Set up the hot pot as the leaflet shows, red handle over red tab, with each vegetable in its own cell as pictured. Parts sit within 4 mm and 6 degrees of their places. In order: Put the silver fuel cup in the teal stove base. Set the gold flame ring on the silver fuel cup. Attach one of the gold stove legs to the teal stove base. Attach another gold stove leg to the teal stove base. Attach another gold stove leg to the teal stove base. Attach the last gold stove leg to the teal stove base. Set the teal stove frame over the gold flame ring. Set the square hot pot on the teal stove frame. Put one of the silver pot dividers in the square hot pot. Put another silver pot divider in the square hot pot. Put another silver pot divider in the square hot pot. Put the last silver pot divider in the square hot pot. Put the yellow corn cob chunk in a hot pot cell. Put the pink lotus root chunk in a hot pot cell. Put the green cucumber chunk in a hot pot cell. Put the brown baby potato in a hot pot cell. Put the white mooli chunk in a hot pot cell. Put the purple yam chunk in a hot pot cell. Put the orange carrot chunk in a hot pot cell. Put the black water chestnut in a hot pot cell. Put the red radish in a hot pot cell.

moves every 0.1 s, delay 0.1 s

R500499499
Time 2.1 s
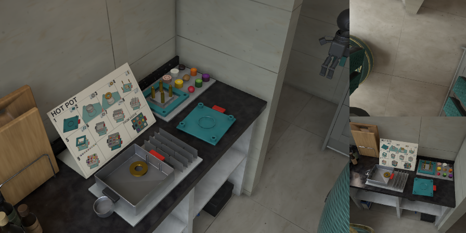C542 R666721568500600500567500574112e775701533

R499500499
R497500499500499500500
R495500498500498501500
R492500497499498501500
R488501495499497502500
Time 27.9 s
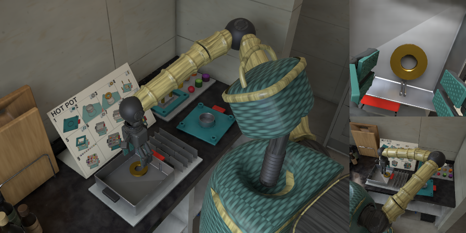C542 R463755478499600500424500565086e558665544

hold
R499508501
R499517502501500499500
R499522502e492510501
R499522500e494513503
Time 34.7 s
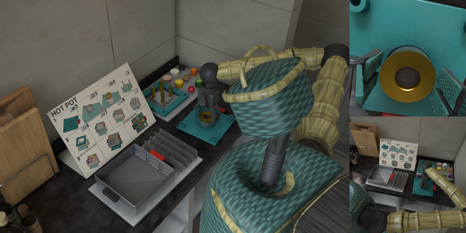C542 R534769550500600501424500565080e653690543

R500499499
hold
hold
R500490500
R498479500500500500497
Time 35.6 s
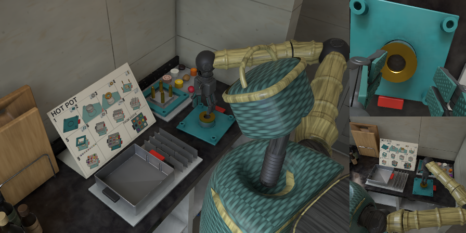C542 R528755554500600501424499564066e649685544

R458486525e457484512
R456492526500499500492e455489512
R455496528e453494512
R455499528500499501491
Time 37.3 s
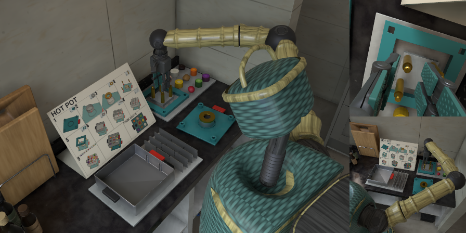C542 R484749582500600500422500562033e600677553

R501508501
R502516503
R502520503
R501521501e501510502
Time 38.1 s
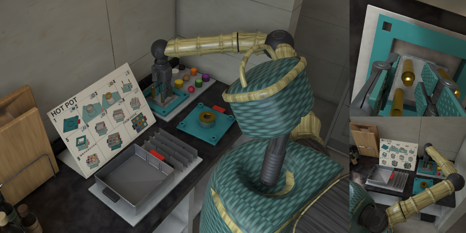C542 R485763583500600500422500562033e600683555

R500505499
hold
R499499500500500500467
hold
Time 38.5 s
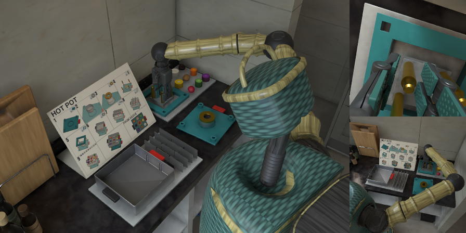C542 R485765583500600500422500562033e599684555

hold
hold
hold
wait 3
R500490499
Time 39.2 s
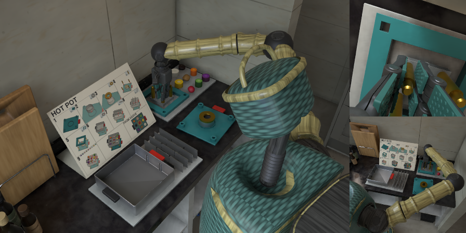C542 R484765583500600500422500562014e599684555

R502481497
R511477488e514493498
R520480477
R528488470
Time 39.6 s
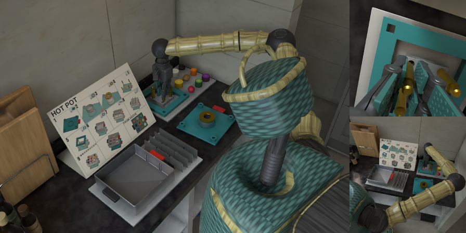C542 R486759581500600501422500562014e602681554

R532496464e537497495
R533500462e537502495
R533501462e537502494
R535501462e536503493
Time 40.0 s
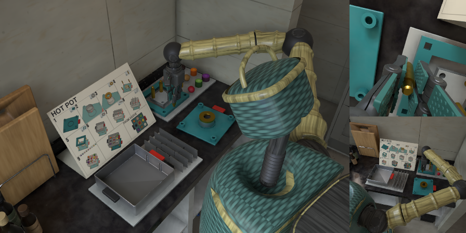C542 R500756566500600501422499562014e618679552

R535502462e536506493
R534502462
R534502462
R534502462500500499500e533507490
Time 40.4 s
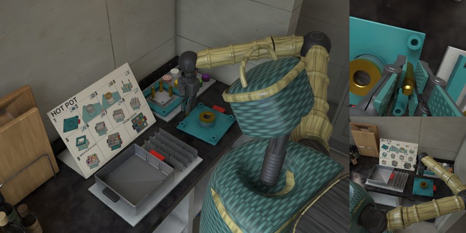C542 R515756549500600501422499562014e634681549

R534501462e532510490
R533501464
R530501466
R525502470
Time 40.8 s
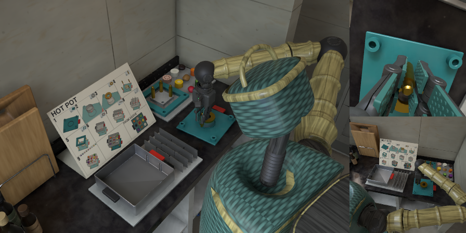C542 R530757533500600502422499562014e648684544

R520501477
R515501484
R510501489
R504500494
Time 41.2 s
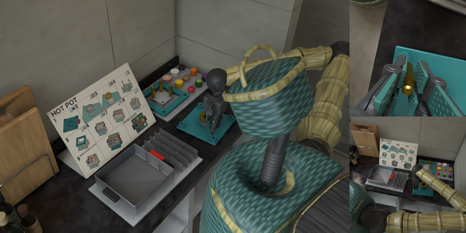C542 R539758523500600501422499562014e657687540

hold
hold
hold
R499503500
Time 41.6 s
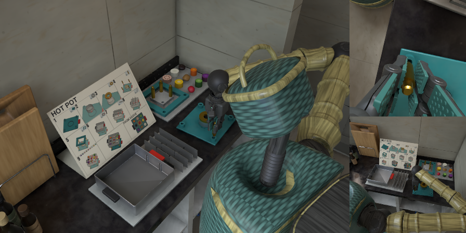C542 R540758522500600501422500562014e658687540

R498507500e497505502
R499508500500499499500
R500507500
R500506500
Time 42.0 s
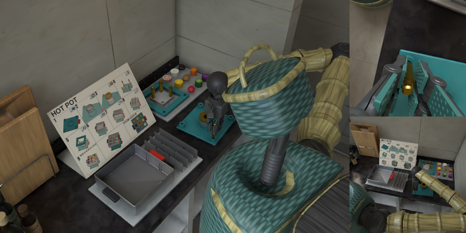C542 R540760522501600501421500562014e657688540

R500506500
R500507500
R500506499
R499503499
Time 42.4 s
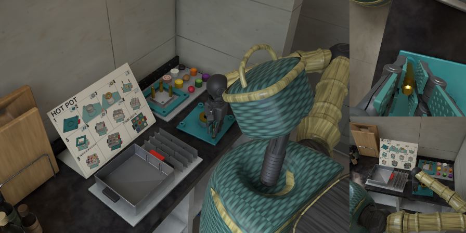C542 R540764522501600501421500561014e657689541

hold
R500501500500500500500
hold
R500501500500500500518
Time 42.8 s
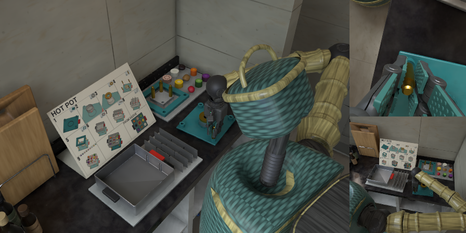C542 R540764522501600501421500561014e656689541

hold
hold
hold
hold
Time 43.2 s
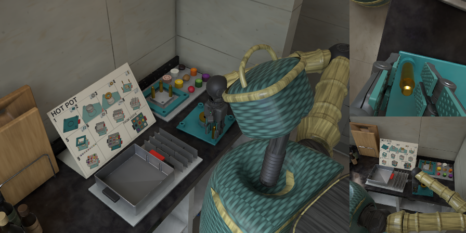C542 R540765522501600501421500561032e656689541

hold
R500490499
R499478500
R495469507
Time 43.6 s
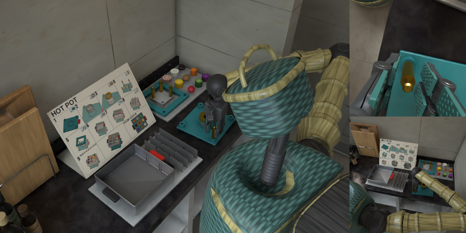C542 R540762522501600501421500561032e657689541

R489466515
R480477528e485490506
R473491540e478493510
R471499546e474493511
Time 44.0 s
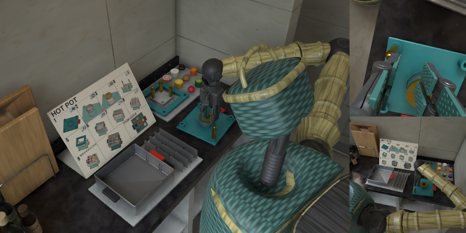C542 R533750531501600501421500561032e654684541

R471500545e473495511
R470500545501501501500
R470502545
R470502545
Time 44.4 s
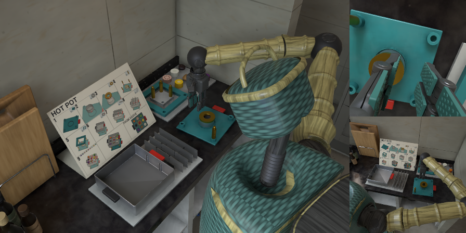C542 R521750552501600500422501562032e641681546

R470501546e469497509
R470501546e468500509
R471502545e467499508
R471502544501500501500e467499507
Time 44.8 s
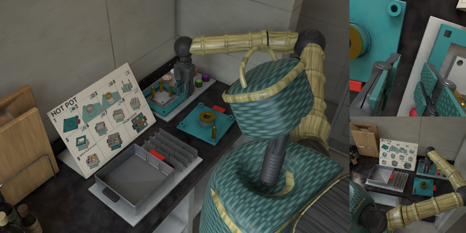C542 R508751572501600500422501562032e627679550

R472501542501500501503e465502507
R476501537501500501503e470502505
R481501530e475502504
R487501520
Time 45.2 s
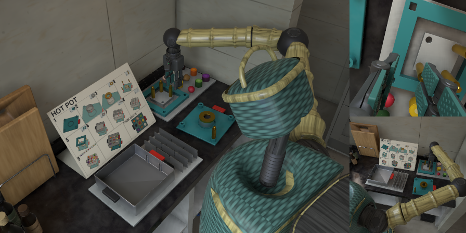C542 R497751589500600500422500562035e612679553

R491500512
R495500506
hold
hold
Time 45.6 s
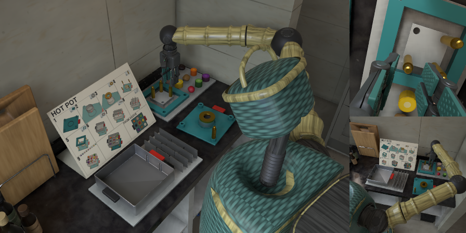C542 R493751594500600500422500562035e606680554

R501500500
hold
hold
R500506499
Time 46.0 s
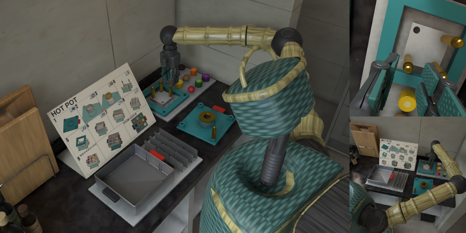C542 R494751594500600501422499562035e606680554

R500513500
R500517500
R499518500e498509502
R500518499e499509502
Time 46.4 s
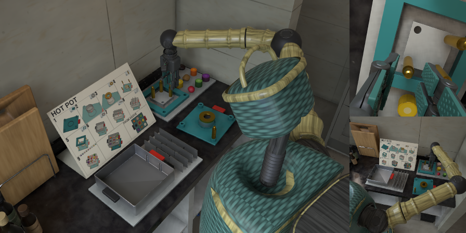C542 R494757594500600501422499562035e606681554

R500517500e499508502
R500513500e498506502
R500510499e499504501
R499504499e500501500
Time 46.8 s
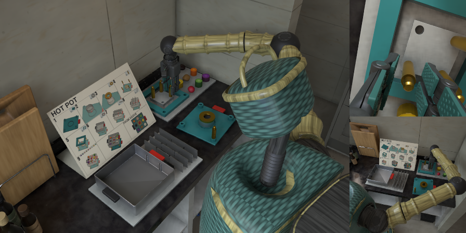C542 R494764595500600501422500562035e606685555

Re500501500
hold
R500500500500500499465
hold
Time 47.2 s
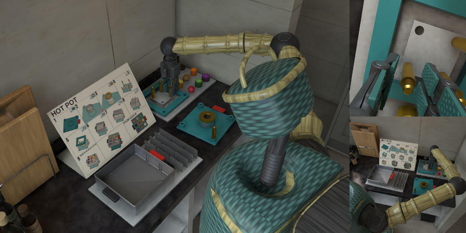C542 R494765595500600501422499562035e606685555

hold
R500499499
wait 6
R500498499
hold
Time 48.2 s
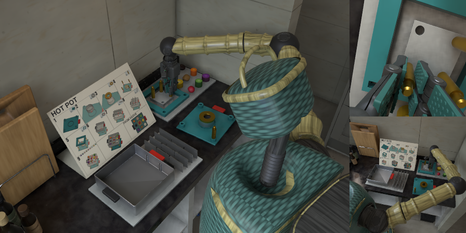C542 R494765595501600501422500562014e605685555

hold
hold
R499489499
R502479498
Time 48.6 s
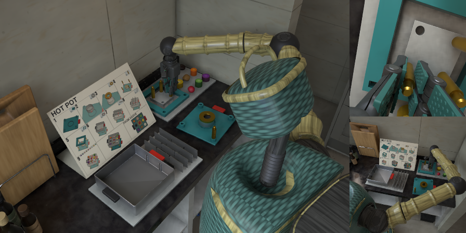C542 R494763594501600501422500562014e605684555

R516476490
R531480481e537496495
R541488476e548501493
R545497474e550503491
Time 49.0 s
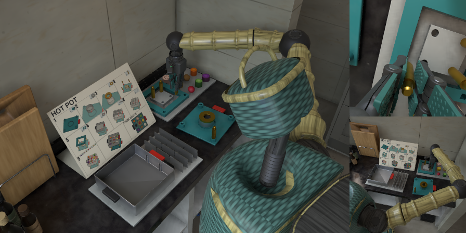C542 R503755589500600502422499562014e614681553

R546500472e550505489
R547500472e551508487
R548501472e550510485
R548501473e552511482
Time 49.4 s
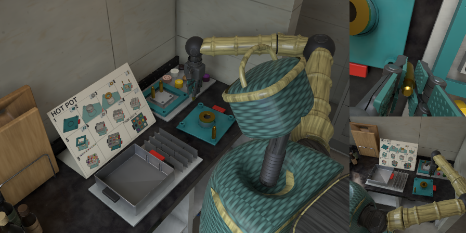C542 R526756575500600502422499562014e642685547

R548501473e551514480
R547500472e550516478
R545501473e548519477
R543501474
